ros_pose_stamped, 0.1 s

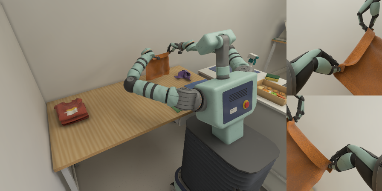R 712 -106 1059, 59 16 -79, 76 20 61, 0, tips 12 33 105, 18 44 105, 3 41 107. L 712 101 1060, 56 -26 -79, -71 34 -62, 0, tips 15 -34 105, 18 -47 107, 3 -44 105. Base. Camera -389 729 1523, 74 -39 -55, -48 -87 -4
right_pose: {position: {x: 0.7122, y: -0.1056, z: 1.0590}, orientation: {x: 0.577, y: 0.750, z: 0.259, w: 0.196}}
right_gripper: {position: 0.0000}
right_thumb: {thumb_x: 0.0117, thumb_y: 0.0328, thumb_z: 0.1047}
right_index: {index_x: 0.0181, index_y: 0.0442, index_z: 0.1051}
right_middle: {middle_x: 0.0029, middle_y: 0.0414, middle_z: 0.1069}
left_pose: {position: {x: 0.7122, y: 0.1009, z: 1.0597}, orientation: {x: -0.507, y: 0.798, z: -0.274, w: 0.177}}
left_gripper: {position: 0.0000}
left_thumb: {thumb_x: 0.0149, thumb_y: -0.0343, thumb_z: 0.1051}
left_index: {index_x: 0.0177, index_y: -0.0475, index_z: 0.1065}
left_middle: {middle_x: 0.0035, middle_y: -0.0443, middle_z: 0.1051}
base: {forward: 0.0000, left: 0.0000, turn_left: 0.000}

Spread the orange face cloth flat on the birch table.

right_pose: {position: {x: 0.7091, y: -0.1015, z: 1.0620}, orientation: {x: 0.576, y: 0.750, z: 0.259, w: 0.197}}
right_thumb: {thumb_x: 0.0180, thumb_y: 0.0679, thumb_z: 0.0837}
right_index: {index_x: 0.0156, index_y: 0.0227, index_z: 0.0929}
right_middle: {middle_x: 0.0048, middle_y: 0.0264, middle_z: 0.0971}
left_pose: {position: {x: 0.7092, y: 0.1052, z: 1.0619}, orientation: {x: -0.507, y: 0.797, z: -0.276, w: 0.178}}
left_thumb: {thumb_x: 0.0182, thumb_y: -0.0699, thumb_z: 0.0838}
left_index: {index_x: 0.0156, index_y: -0.0208, index_z: 0.0922}
left_middle: {middle_x: 0.0042, middle_y: -0.0337, middle_z: 0.0981}
base: {forward: -0.0157, left: 0.0229, turn_left: -0.001}
